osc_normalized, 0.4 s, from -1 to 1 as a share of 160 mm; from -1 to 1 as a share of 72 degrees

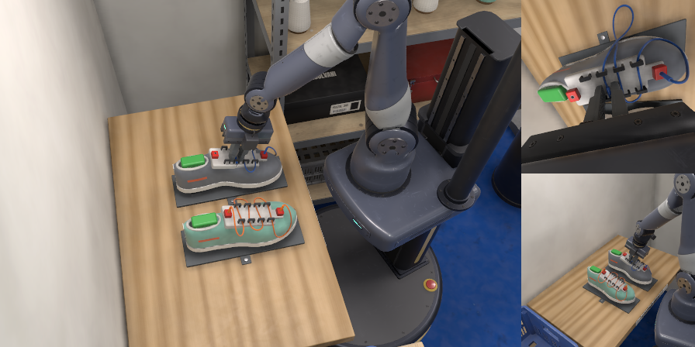R 365 -180 122, 28 -8 -96, -92 26 -29, 12. Base. Camera 706 562 1239, -27 -49 -83, -88 48 0

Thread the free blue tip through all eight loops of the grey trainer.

[-0.020, -0.003, 0.061, 0.000, 0.000, 0.000, 0.64, 0.000, 0.000, 0.000]
